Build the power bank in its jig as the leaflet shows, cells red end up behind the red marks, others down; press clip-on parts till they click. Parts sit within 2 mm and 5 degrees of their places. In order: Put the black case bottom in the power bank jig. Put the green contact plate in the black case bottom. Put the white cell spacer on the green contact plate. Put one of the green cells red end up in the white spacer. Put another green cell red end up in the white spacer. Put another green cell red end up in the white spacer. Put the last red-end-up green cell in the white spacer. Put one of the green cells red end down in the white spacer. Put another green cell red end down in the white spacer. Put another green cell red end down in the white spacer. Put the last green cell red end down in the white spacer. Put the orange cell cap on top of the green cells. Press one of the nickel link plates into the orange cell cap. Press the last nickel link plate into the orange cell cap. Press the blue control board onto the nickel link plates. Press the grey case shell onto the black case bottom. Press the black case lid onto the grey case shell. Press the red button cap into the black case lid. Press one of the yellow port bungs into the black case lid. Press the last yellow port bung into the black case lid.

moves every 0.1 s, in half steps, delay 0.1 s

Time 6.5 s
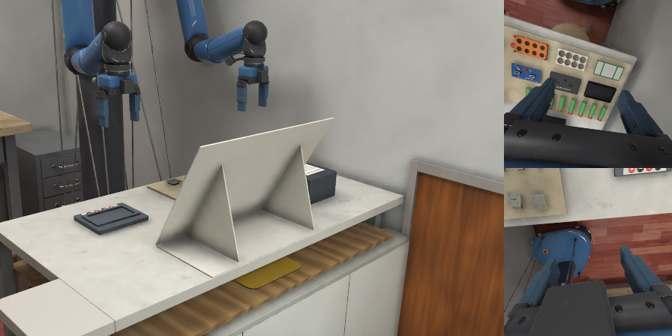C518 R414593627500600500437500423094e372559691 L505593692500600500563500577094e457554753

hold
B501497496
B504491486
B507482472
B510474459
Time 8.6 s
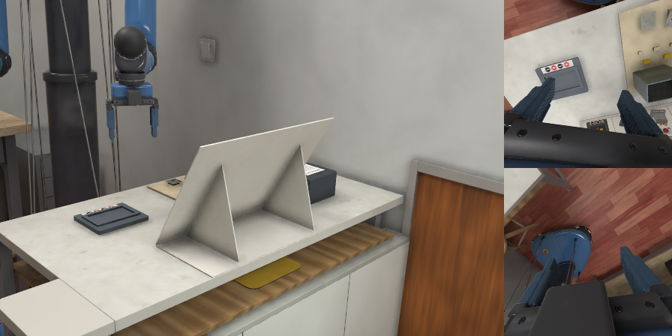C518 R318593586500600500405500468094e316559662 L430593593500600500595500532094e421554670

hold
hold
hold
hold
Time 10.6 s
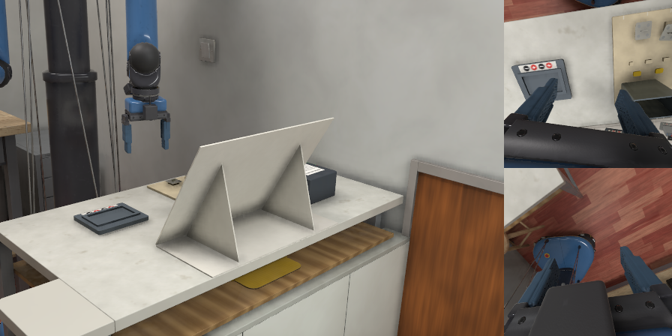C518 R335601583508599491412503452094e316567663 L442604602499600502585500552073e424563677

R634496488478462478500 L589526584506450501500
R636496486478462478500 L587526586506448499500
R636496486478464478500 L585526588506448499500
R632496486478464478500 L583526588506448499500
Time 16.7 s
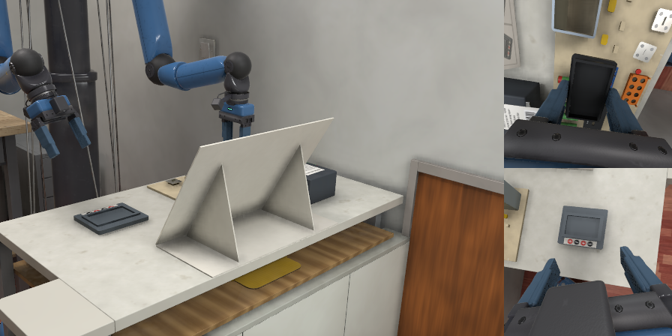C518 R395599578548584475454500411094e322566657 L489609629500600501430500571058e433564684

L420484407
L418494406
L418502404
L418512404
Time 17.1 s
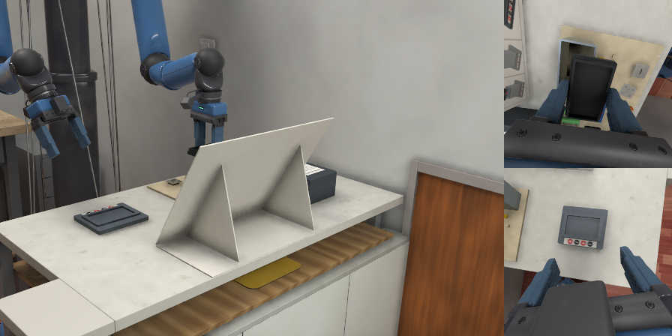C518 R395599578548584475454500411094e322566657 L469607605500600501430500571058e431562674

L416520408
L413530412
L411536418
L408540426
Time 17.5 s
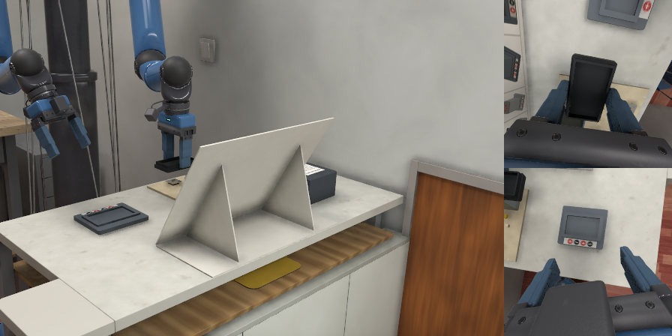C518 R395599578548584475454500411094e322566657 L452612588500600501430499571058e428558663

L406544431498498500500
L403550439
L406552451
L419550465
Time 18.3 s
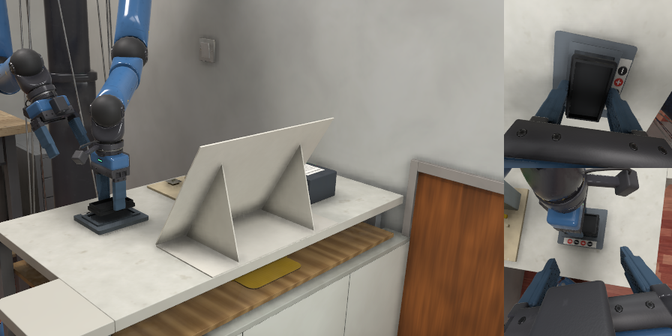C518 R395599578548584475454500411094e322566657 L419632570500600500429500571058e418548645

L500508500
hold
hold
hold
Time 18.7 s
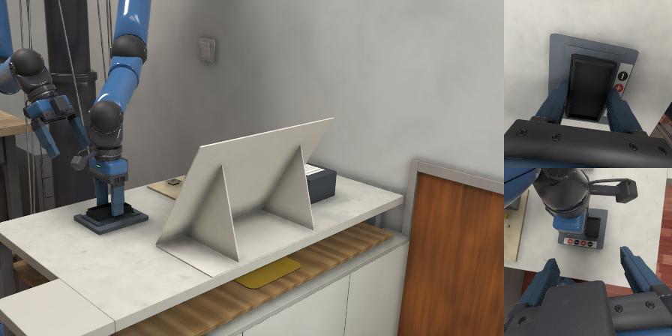C518 R395599578548584475454500411094e322566657 L419634570500600500429500571058e418547645

L504498502499502494500
L508498503497502488500
L506500503499500490500
L502504500
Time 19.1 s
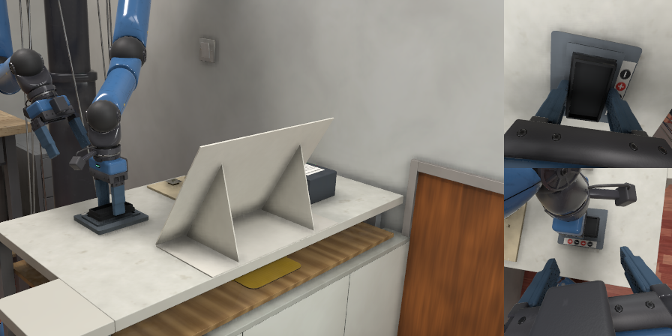C518 R395599578548584475454500411094e322566657 L420634570506600499430505571058e417548646

L498504500
L494502499
L494502499501500506500
L498504500503500512500
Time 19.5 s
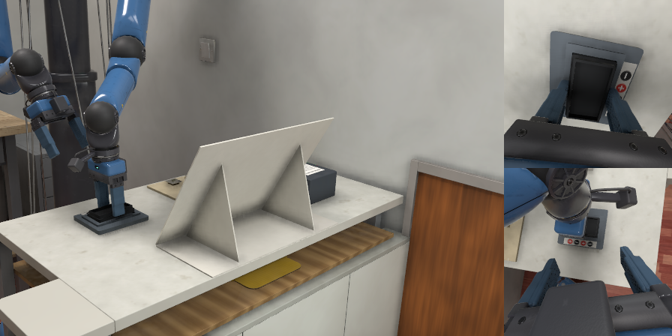C518 R395599578548584475454500411094e322566657 L420635570505600499430504571058e417547645

L502504500
L502504502
L502504500
hold
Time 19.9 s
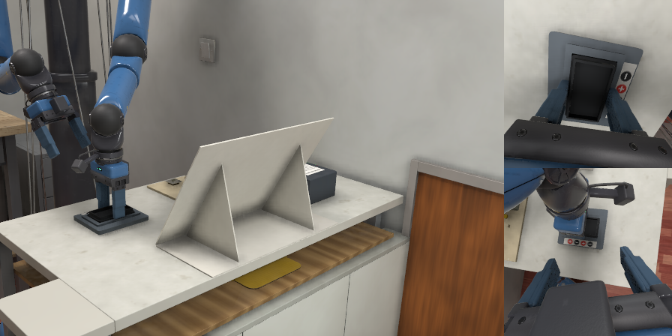C518 R395599578548584475454500411094e322566657 L420636570501600500430500571058e418546643

hold
hold
L500502502500500502515
L500502502500500500508
hold
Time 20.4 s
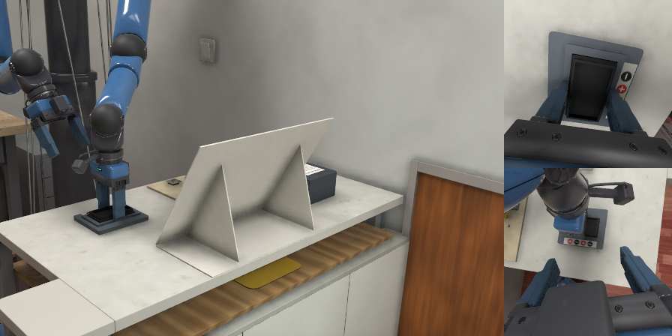C518 R395599578548584475454500411094e322566657 L420636570500600500430500571058e418546644

hold
L500500500
hold
hold
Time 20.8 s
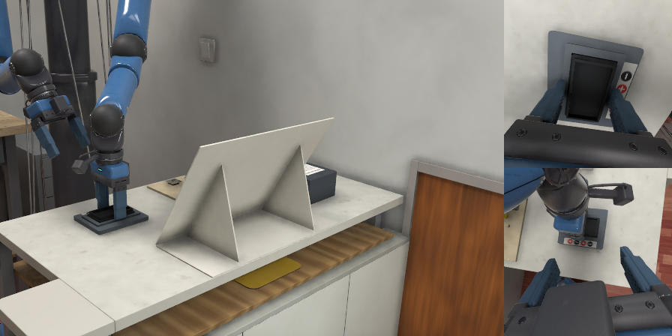C518 R395599578548584475454500411094e322566657 L420636570501600500430500571066e418546643

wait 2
L504480500
L514460505
L544450522
L575444539
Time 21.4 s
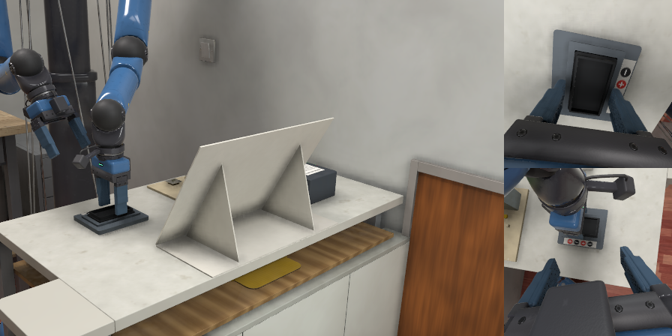C518 R395599578548584475454500411094e322566657 L422630571501600500430500571066e420551649

L589446556
L592452568
L590456576
L585460584502500500500
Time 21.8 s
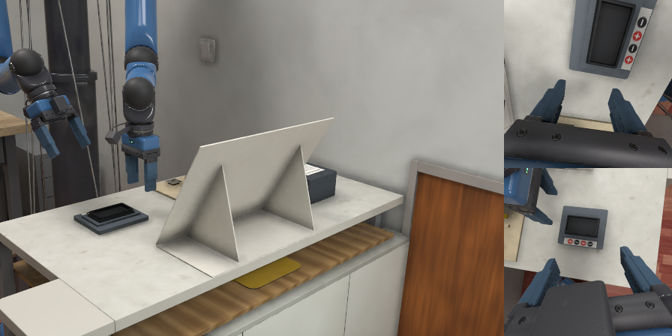C518 R395599578548584475454500411094e322566657 L442619584500600500430501571066e426558664

L580466591
L578470595
L576478599
L575486601
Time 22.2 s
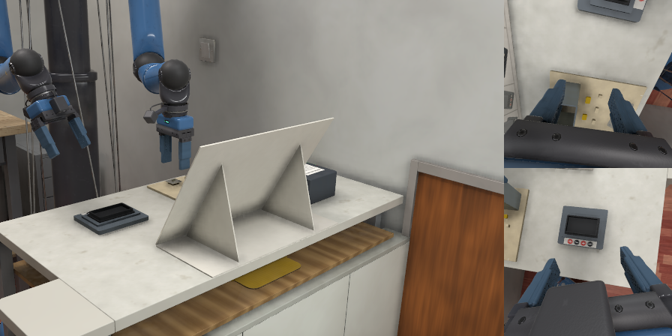C518 R395599578548584475454500411094e322566657 L460611603500600500430500571066e428563678

L573494603
L573502605
L573510605
L571516603
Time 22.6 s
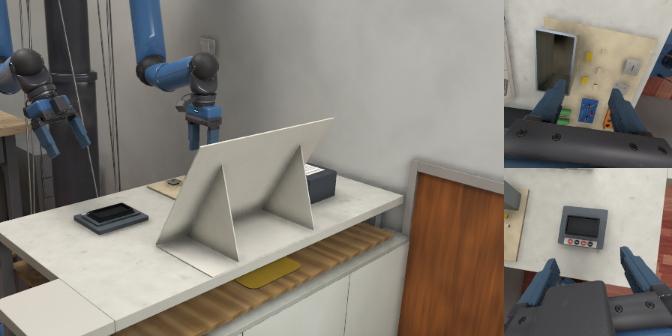C518 R395599578548584475454500411094e322566657 L476610626500600500430500571066e427565689

L571522603
L571524601500500500500
L571526601
L573526601
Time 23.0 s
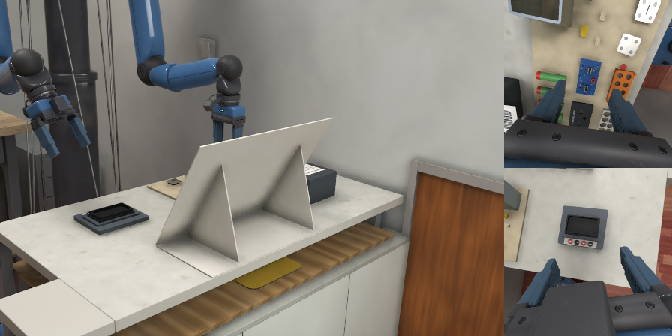C518 R395599578548584475454500411094e322566657 L492615649500600499430500571066e427566695

L571522603
L567520604
L563520608
L561518610
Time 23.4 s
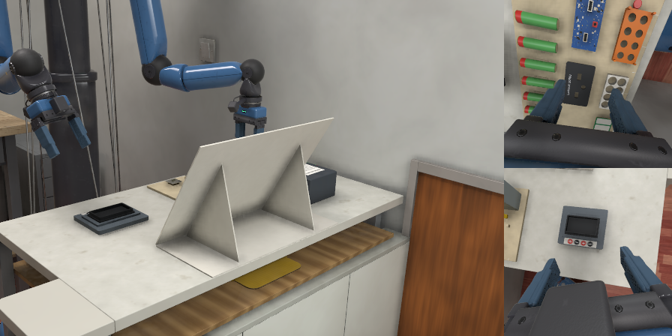C518 R395599578548584475454500411094e322566657 L507620671500600499430500571066e432565697

L554518611
L548518611
L536520598
L525520579
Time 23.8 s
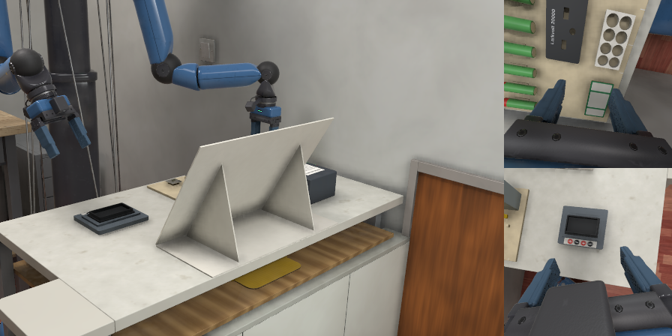C518 R395599578548584475454500411094e322566657 L518624695500600499430500571066e439564700

L516520552
L508518527
L501510510
L500502504
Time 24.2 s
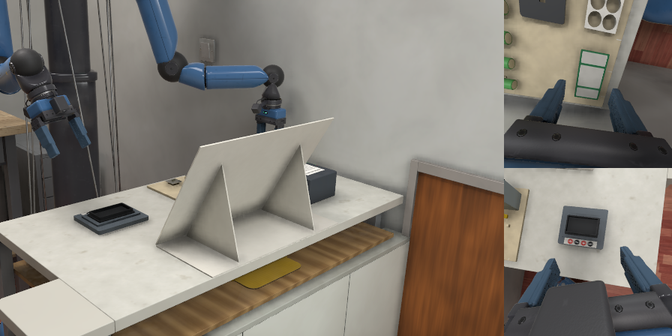C518 R395599578548584475454500411094e322566657 L521629705500600500430500571066e441564702

hold
hold
L511516511500500500490
L520532522
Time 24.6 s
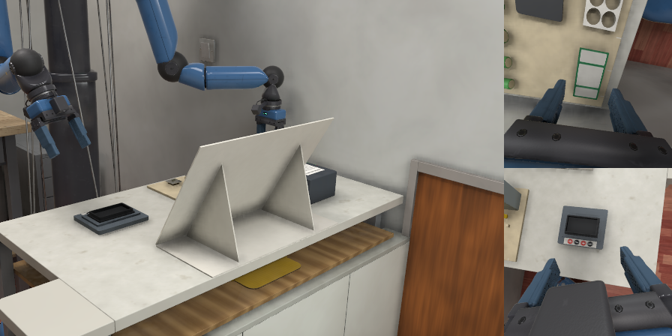C518 R395599578548584475454500411094e322566657 L522630706500600500430500571066e442563702

L515536515
L506534505
L500520500
hold
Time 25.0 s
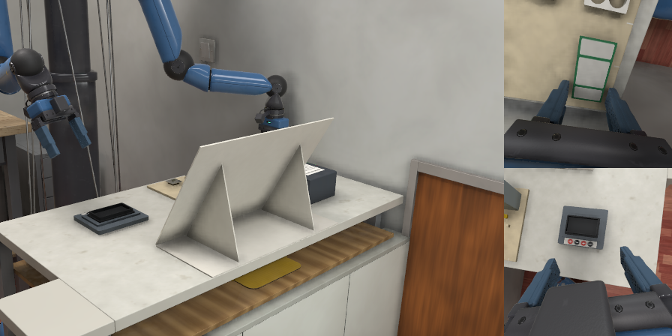C518 R395599578548584475454500411094e322566657 L524637708500600500430500571056e445562703

hold
hold
hold
hold
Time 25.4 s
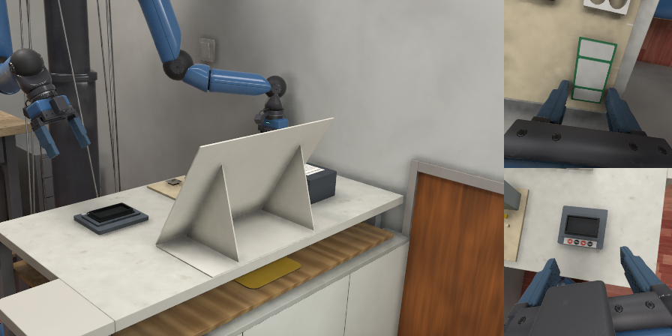C518 R395599578548584475454500411094e322566657 L523637708500600500430500571056e445562703

L500500500500500500485
hold
hold
hold
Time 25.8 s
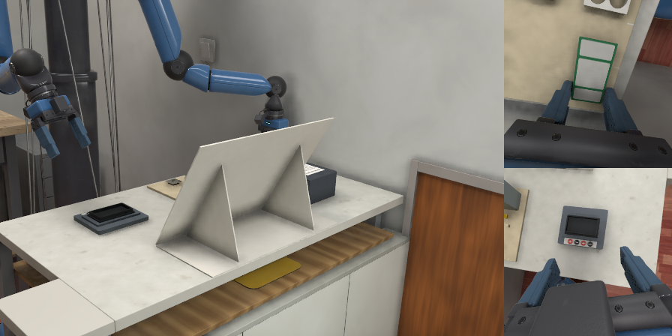C518 R395599578548584475454500411094e322566657 L523637708500600500430500571045e445562703

hold
hold
L502500500500500500494
hold
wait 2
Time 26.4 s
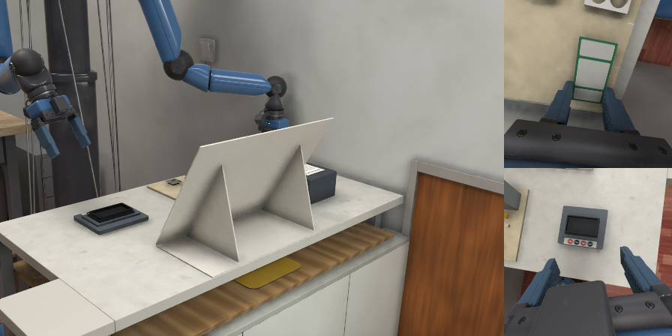C518 R395599578548584475454500411094e322566657 L524637708500600500430500571045e445562703

L498482498
L495464486
L482460450
L468464413
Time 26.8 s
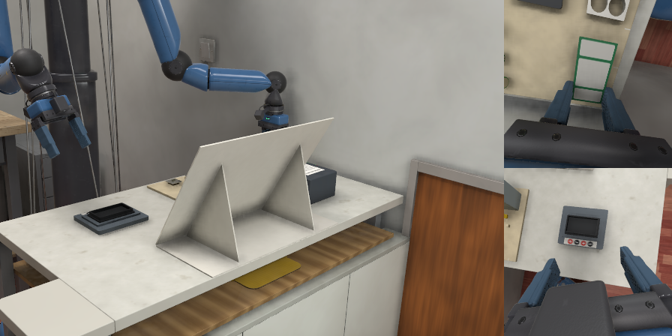C518 R395599578548584475454500411094e322566657 L522631703500600500430500571045e442563701

L457472394502500502500
L450476389502500502500
L443478393
L437478396500500500500
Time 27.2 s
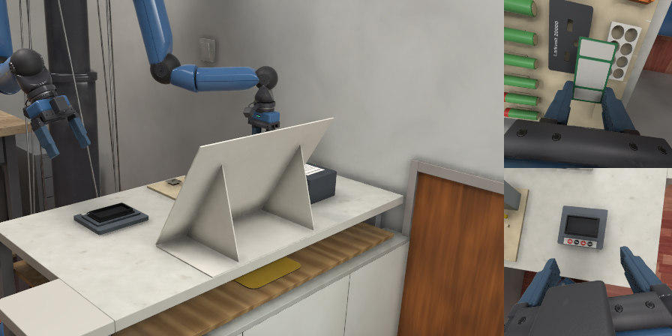C518 R395599578548584475454500411094e322566657 L511625679500600502430499571045e434565697

L433476400502500500500
L429474399
L428472401500500498500
L426470403
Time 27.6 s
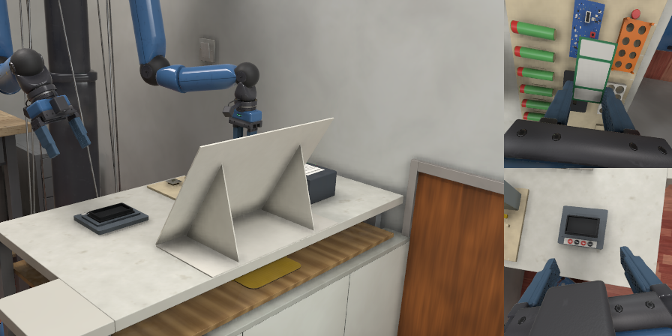C518 R395599578548584475454500411094e322566657 L496619657501600504430498571045e427566695

L426468403500502498500
L428470403500502498500
L428474403500500498500
L428478401500500498500
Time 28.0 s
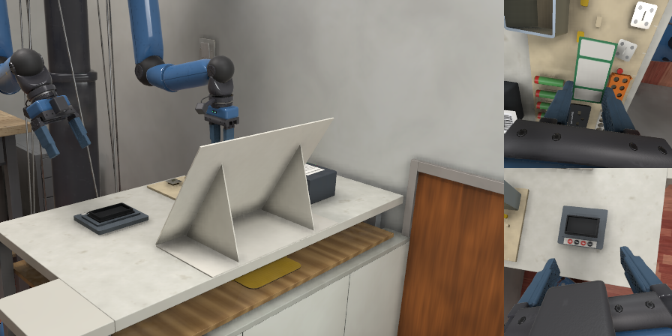C518 R395599578548584475454500411094e322566657 L480613636504600505430500572045e425566692

L429484399502500496500
L429492399502500496500
L427500399502500496500
L427508399503500494500
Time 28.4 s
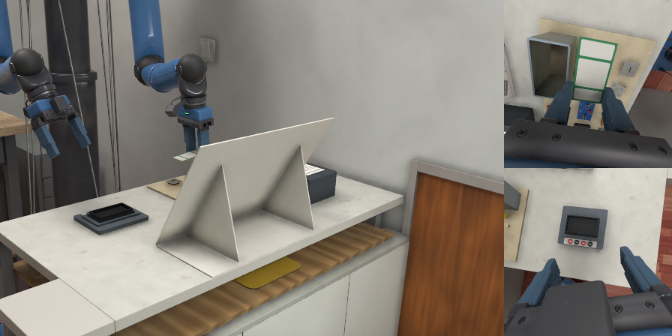C518 R395599578548584475454500411094e322566657 L464611613508599507430500572045e426564681

L426514401501500494500
L424520403501500494500
L420526409501500492500
L417530412499500492500
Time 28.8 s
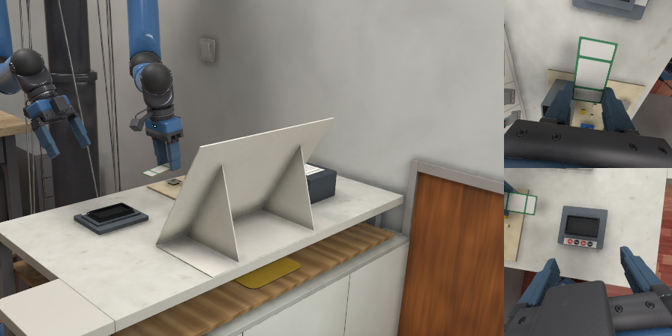C518 R395599578548584475454500411094e322566657 L447615592514599509430503572045e424559666

L415532420499502492500
L412534430499502492500
L423534445
L439534460496502496500
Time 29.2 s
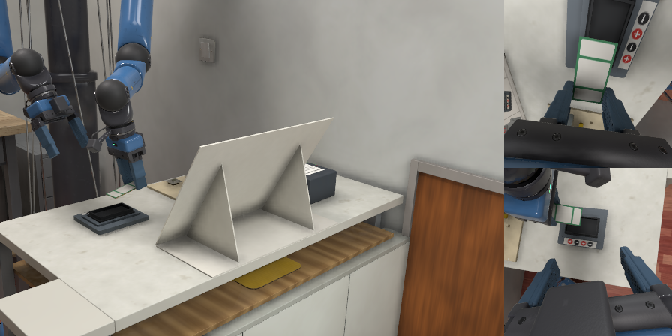C518 R395599578548584475454500411094e322566657 L429623577519598509431507572045e417552651

L464532479
L483526492
L494516497
L500508500500500500500
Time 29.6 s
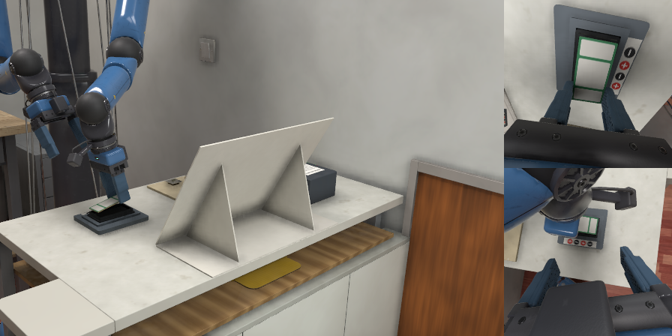C518 R395599578548584475454500411094e322566657 L424629574521598507432509573044e415549647

hold
hold
hold
hold
L504500500
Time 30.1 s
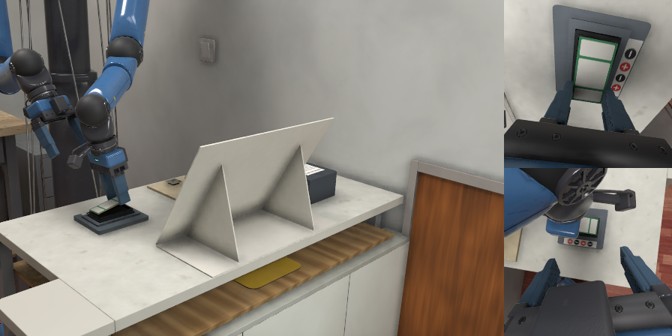C518 R395599578548584475454500411094e322566657 L424629574521598508432509573044e415548646

L510502501
L508506501
L502508500
L498504502
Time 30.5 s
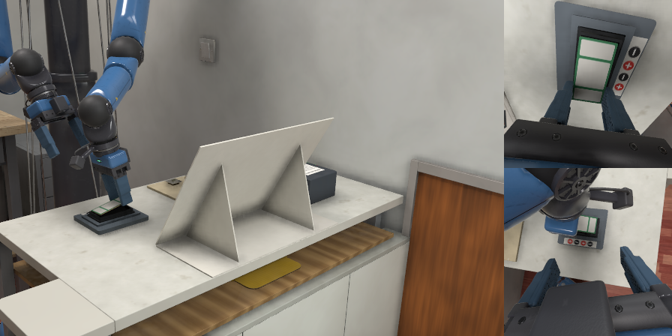C518 R395599578548584475454500411094e322566657 L425630574521598508432509573044e415548646

L496500504502500502500
L498502504507498507500
L500504500511496511500
L500506500509498509500
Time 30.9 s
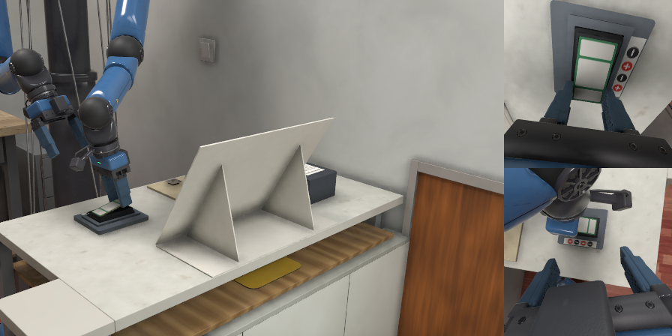C518 R395599578548584475454500411094e322566657 L425631575517598511431504572044e416545642

L500508498
hold
L498502498
hold
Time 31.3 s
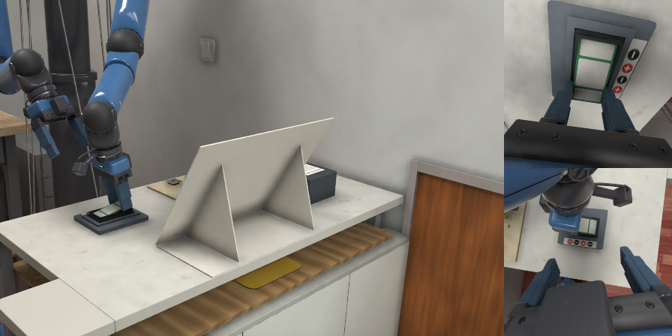C518 R395599578548584475454500411094e322566657 L425632574515598514430500572045e417543639

hold
L498500500500500500500
hold
hold
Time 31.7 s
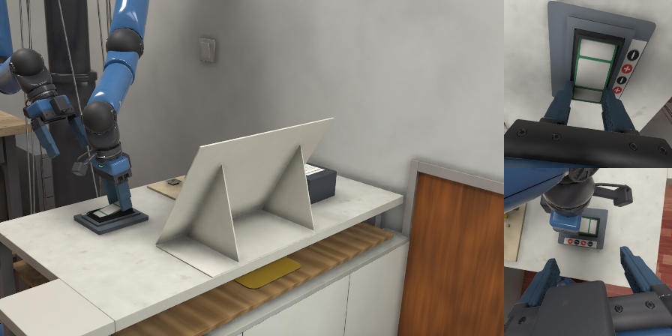C518 R395599578548584475454500411094e322566657 L425632574515598514430500572044e417543639

L500500500500500500514
L500500500500500500508
hold
hold
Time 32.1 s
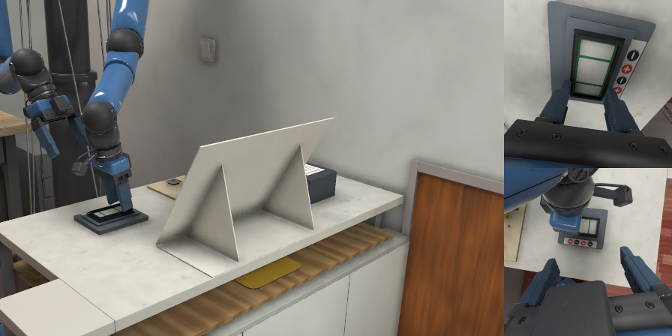C518 R395599578548584475454500411094e322566657 L424632574514598514430500572058e417543639

hold
hold
hold
hold
L504480500500500500512
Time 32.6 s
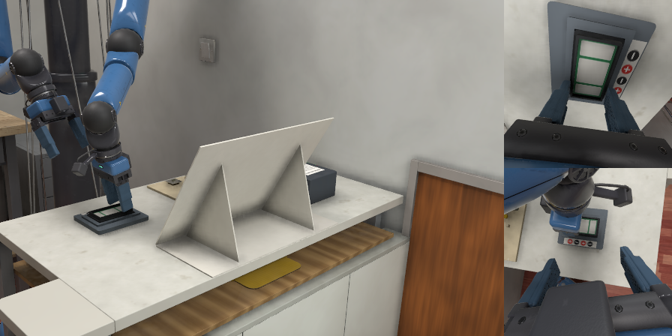C518 R395599578548584475454500411094e322566657 L424632574514598514430500572052e417543639

L514462505
L542454528
L570450550502500502500
L584454570
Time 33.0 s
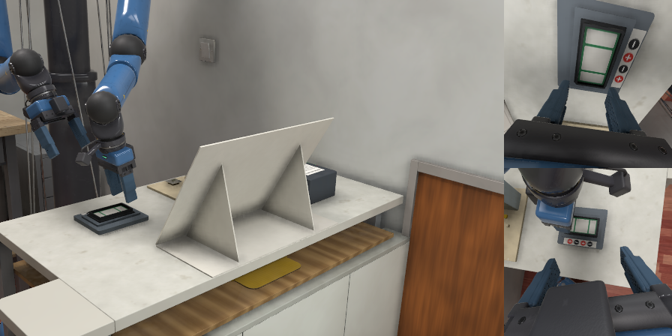C518 R395599578548584475454500411094e322566657 L431624578514598514430500572064e420551650

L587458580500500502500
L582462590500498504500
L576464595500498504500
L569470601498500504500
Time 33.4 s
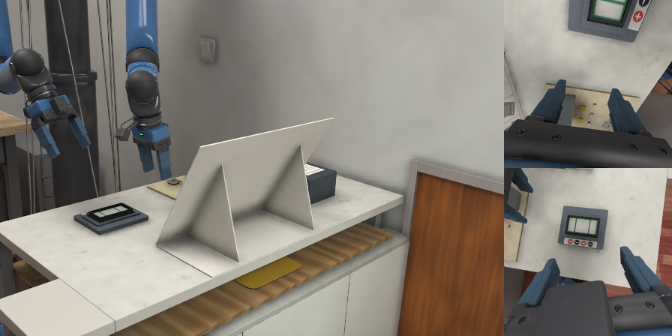C518 R395599578548584475454500411094e322566657 L449615596511599513430499571064e425560668

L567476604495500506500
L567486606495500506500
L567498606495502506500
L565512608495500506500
